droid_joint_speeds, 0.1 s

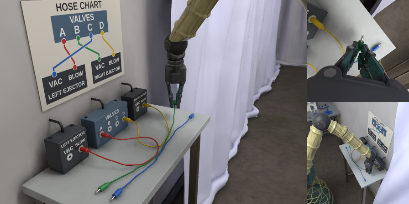R joints 152 0 -20 113 14 -41 38, 654 -389 976, 0 0 -100, -91 -41 0, 12. Torso joints 557. Camera 305 540 1384, 40 -83 -38, -91 -42 -2

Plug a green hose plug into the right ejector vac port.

[0.01, 0.11, 0.17, -0.11, -0.25, -0.08, -0.43, 1.00, 0.000]
